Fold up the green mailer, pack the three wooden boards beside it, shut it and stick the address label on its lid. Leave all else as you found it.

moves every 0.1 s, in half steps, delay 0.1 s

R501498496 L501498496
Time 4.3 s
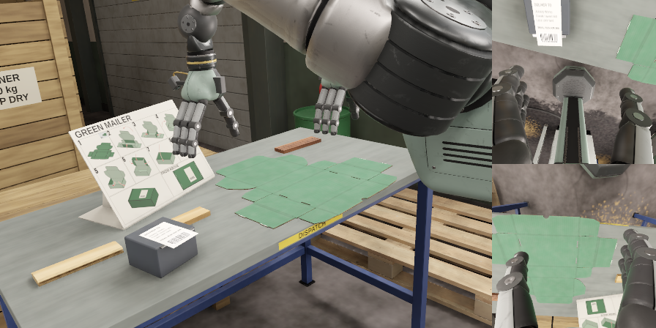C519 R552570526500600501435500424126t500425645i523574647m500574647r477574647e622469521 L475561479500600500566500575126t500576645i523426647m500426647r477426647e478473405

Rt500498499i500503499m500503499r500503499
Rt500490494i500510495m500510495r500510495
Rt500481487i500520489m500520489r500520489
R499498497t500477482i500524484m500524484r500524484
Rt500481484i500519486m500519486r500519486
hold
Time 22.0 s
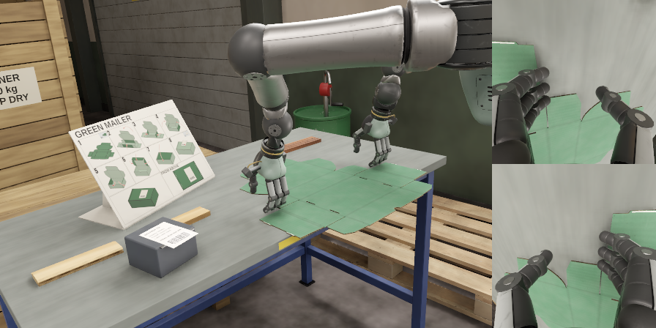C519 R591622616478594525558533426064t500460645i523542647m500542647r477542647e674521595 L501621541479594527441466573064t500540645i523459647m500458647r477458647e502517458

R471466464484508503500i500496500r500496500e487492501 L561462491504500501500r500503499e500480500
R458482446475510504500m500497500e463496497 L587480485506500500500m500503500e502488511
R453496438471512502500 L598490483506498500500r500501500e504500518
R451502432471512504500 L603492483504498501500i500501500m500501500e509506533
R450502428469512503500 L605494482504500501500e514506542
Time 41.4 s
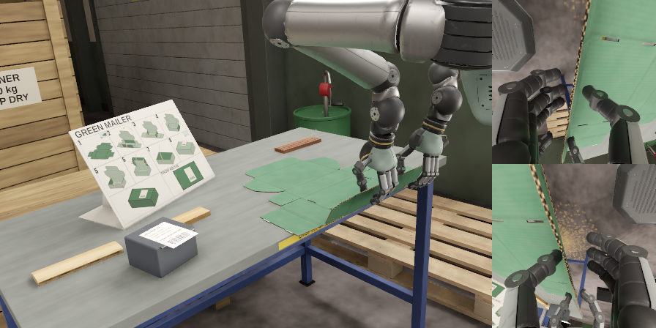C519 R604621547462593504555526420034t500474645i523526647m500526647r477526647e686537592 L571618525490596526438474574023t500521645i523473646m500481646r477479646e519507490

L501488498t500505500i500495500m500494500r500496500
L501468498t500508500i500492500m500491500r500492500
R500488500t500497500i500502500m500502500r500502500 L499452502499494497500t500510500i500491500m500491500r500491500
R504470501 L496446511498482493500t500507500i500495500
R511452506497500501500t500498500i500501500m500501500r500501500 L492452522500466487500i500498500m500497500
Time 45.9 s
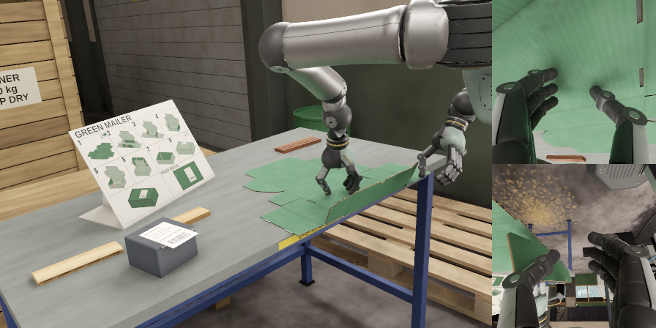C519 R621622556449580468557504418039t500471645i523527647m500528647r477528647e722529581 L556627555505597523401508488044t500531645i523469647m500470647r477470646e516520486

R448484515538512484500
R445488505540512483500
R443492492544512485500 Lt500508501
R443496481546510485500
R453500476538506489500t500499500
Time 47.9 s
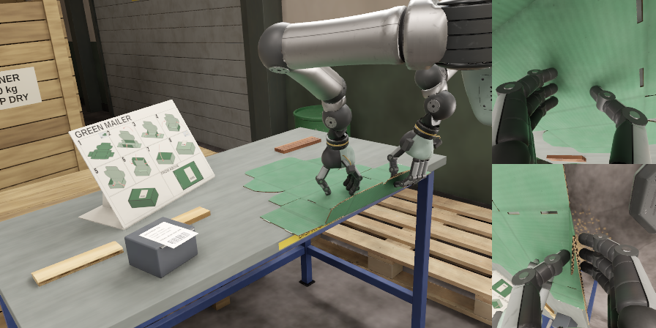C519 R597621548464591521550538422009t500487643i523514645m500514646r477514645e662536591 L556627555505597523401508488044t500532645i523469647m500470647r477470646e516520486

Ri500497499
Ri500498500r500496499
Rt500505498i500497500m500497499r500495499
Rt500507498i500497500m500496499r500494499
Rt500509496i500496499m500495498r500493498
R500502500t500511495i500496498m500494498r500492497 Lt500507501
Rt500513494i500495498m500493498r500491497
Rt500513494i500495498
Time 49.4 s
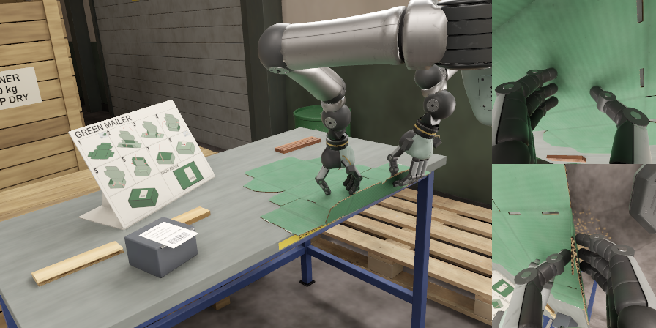C519 R597620550464591521550538422007t500488643i523511645m500513646r477514646e666535592 L556627555505597523401508488044t500532644i523469646m500470647r477470646e516520485

R529494536496500500500i500499500 Li500501500
R538494536490498503500t500498500i500501500m500502500r500502500
R543496533481496506500t500492500i500507500m500507500r500507500
R546494536476498508500t500495500i500504500m500504500r500504500
R555488548478500507500t500493501i500506501m500505500r500505500
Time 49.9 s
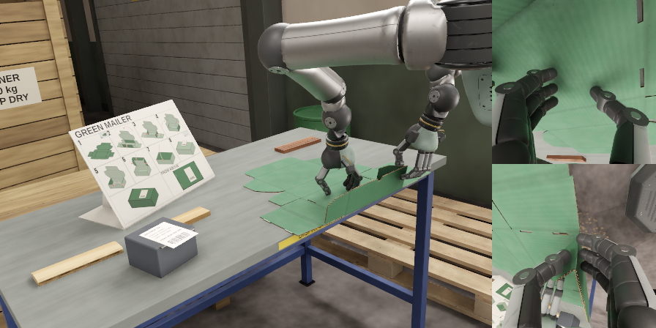C519 R606619559462592511550531419015t500484643i523515645m500517646r477518646e697532591 L556627555505597523401508488044t500532644i523469646m500470647r477470646e516520485

R547484562474510505500t500491501i500508501m500507500r500506500 Lt500506503
R511484574465528502500t500488502i500511501m500510501r500510501
R474486580453544500500t500487501i500513501m500511501r500511501e501480503 L500510496
R453488585446556497500t500489501i500510501m500509501 L498490495
R444488586442560495500 L499464491501506498500t500499500i500502500m500503500r500502500
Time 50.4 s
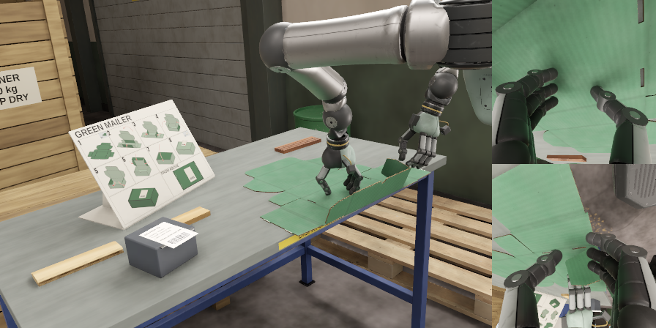C519 R610615578459591490526502403040t500471645i523528647m500529647r477530647e708526589 L556627555505597523401508488046t500533646i523470646m500470647r477470646e515519485

R444486582441560497500i500503500 L508432479502516505500t500493499i500505500m500505500r500504500
R446484580441562497500 L521418461502532511500r500504500
R449486579441560497500 L531428441501550520500t500493499i500505500m500505500r500504500e500430494
R446490582441562497500 L533440429503562527500t500493499i500504500m500505500r500504500
R445490584443562498500 L534448427501566530500t500497499i500500501m500501500r500500501
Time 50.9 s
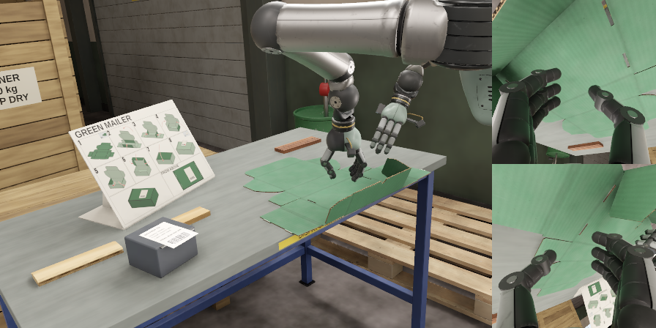C519 R595612601448579467471448420049t500466645i523533647m500532647r477532647e694531592 L560610546501597524402497518035t500528645i523475646m500475646r477475646e514503482

R447496578446558497500 L535460423501566530500t500490497i500504499m500504499r500504499
R446508571454550498500 L541484419501566530500t500498500i500502500m500501500r500502500
R452522555467538498500 L541506424501560526500t500496499i500503499m500502499
R463530531483520500500 L535518441501546520500t500502501i500500501m500499500r500499500e527500536
R475530514 L524518458501530515500m500500501r500501501
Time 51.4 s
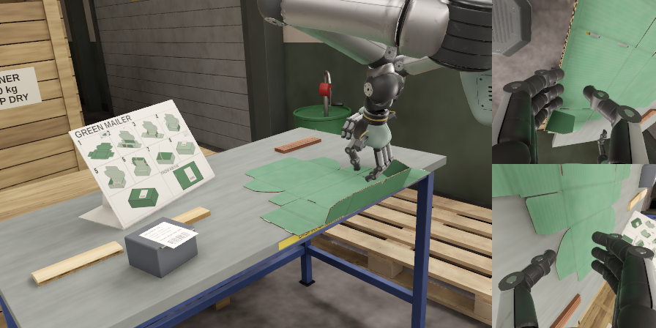C519 R581614620434565462444424468049t500466645i523533647m500532647r477532647e674539592 L570605526490595529433472569025t500522644i523478646m500479646r477477646e520496488

R490516505502502501500 L512508479500514506500r500501500
hold
L501500496
hold
R500498496
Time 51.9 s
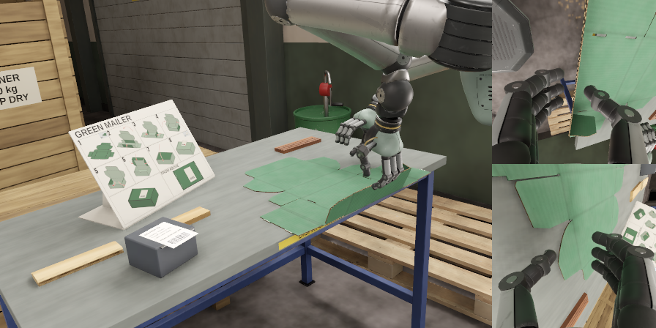C519 R578617622433564463444423469049t500466645i523533647m500532647r477532647e671540591 L573607522489595530441469575027t500523645i523478647m500478647r477478646e521497490

hold
L501500498
L501500498
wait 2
L497508501499500502500t500498500i500504499m500504499r500502500
L496516505501500503500i500503499m500502499r500501500
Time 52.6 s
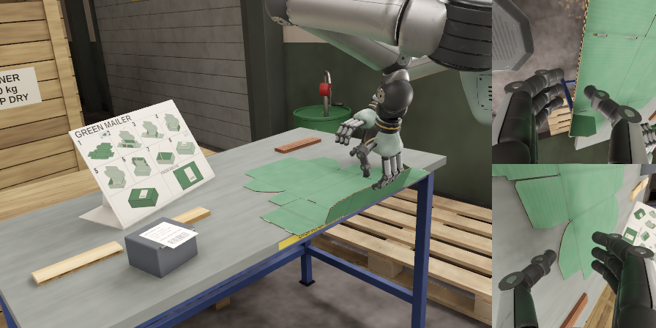C519 R578617622433564463444423469049t500466645i523533647m500532647r477532647e671540591 L573607523489595530441470575027t500523645i523478647m500478647r477478646e522497490

L495526509t500490497i500506498m500506498r500505499
L493532514504500501500t500498500i500502500m500502500r500502500
L493534514t500496499i500502500m500502500r500502500
L493532514503500503500t500490497i500506499m500505499r500506499
L494528511t500501500i500499500m500499500r500499500
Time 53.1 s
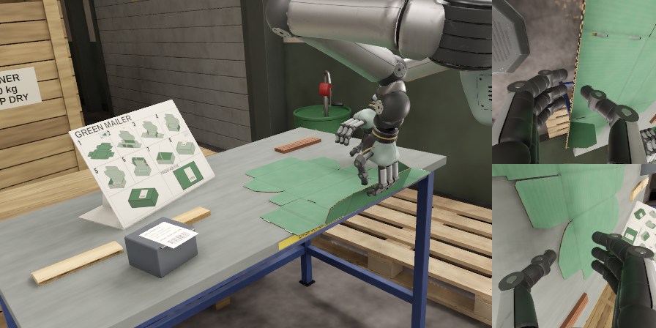C519 R578617622433564463444423469049t500466645i523533647m500532647r477532647e671540591 L571615527487594531442467574017t500518644i523483646m500483646r477482646e522505492

L495518507t500504502i500498501m500498501r500499501
L497508501502500501500r500498501
hold
hold
Lt500498500i500502500m500502500r500502500
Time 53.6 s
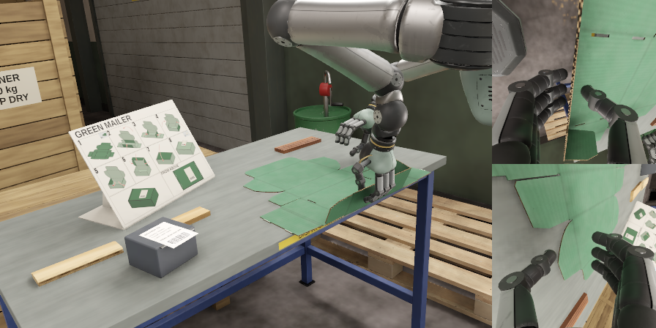C519 R578617622433564463444423469049t500466645i523533647m500532647r477532647e671540591 L570619528486594532442466574019t500519645i523482647m500482647r477482647e522507493

Lt500495500i500505500m500505500r500505500
Lt500495500i500505500r500505500
Lt500495500i500505500m500505500r500505500
Lt500495500i500505500m500505500r500505500
Lt500495500i500505500m500505500r500505500
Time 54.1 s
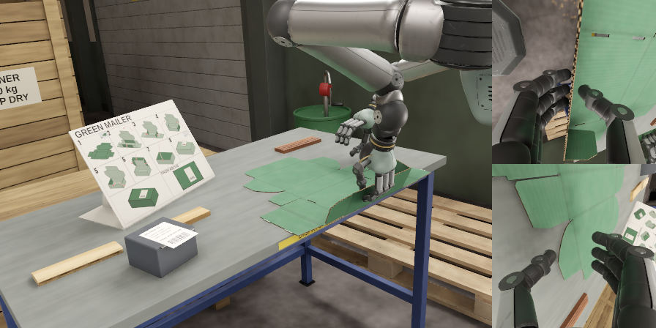C519 R578617622433564463444423469049t500466645i523533647m500532647r477532647e671540591 L570619528486594532442466574007t500514645i523488647m500488647r477488647e522507493

Lt500495500i500506500m500505500r500506500
Lt500495500i500506500m500505500r500506500
Lt500495500m500505500r500503500
Lt500489495i500505497m500505497r500506497
Lt500479488i500510494m500510494r500511494
L501500498t500472481i500515492m500515492r500516492
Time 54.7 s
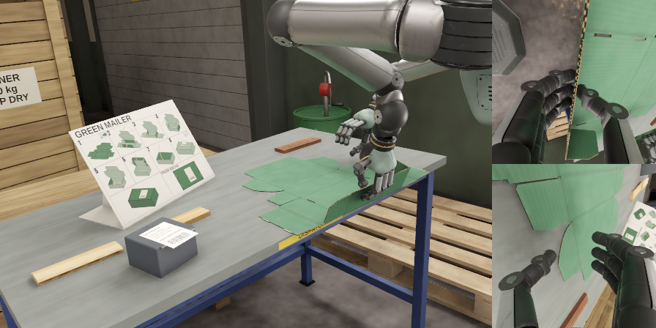C519 R578617622433564463444423469049t500466645i523533647m500532647r477532647e671540591 L570619528486594532442466574000t500509645i523494647m500493646r477492647e522507493

hold
Lt500473483i500516493m500516493r500517492
hold
L501496498i500516492
hold
hold
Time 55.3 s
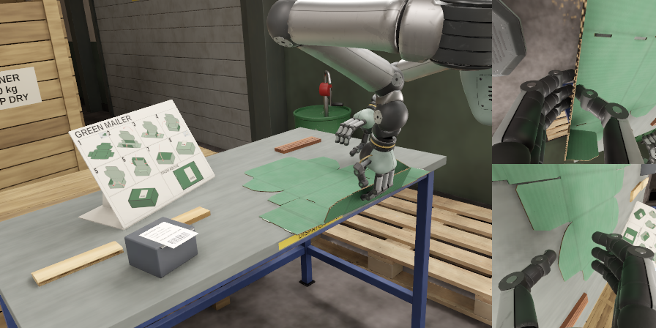C519 R578617622433564463444423469049t500466645i523533647m500532647r477532647e671540591 L570619528486594532442466574000t500508644i523494646m500493646r477493647e522507493

hold
R497500497 L499484497499498497500
R494504498500498500500 L498470499495498496500
R488510498 L497454503492498493500
R484514498500496500500 L494444504490496492500e486452474
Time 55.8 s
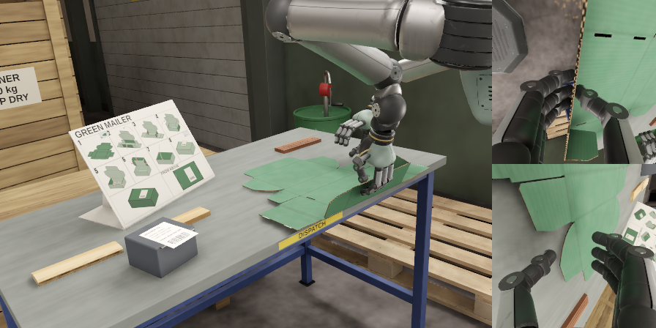C519 R577619622433564462444423469049t500466645i523533647m500532647r477532647e668540591 L570611529489596528439472574000t500508644i523494646m500493646r477492647e520502490

R482516497 L494438504490496492500e489446472
R482514497501498498500 L494440504488496491500
R489510496501498498500 L497450503490498492500
R491504496502498501500 L497464501493498495500
R489502489 L498480499
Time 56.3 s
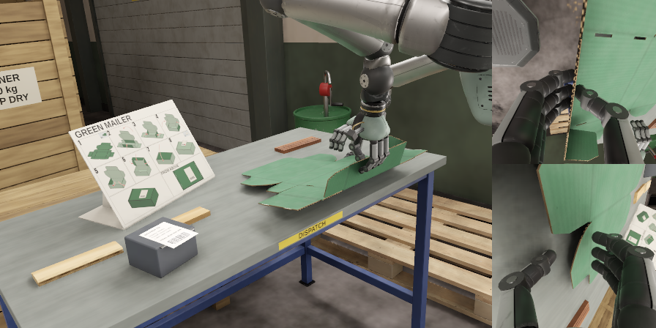C519 R573623622434564461445423467049t500466645i523533647m500532647r477532647e657541589 L569599530494598520436481575000t500508644i523494646m500493646r477493647e518491484

R482498480
R473498471
R462498464 L501500498
R457498460
R457496460
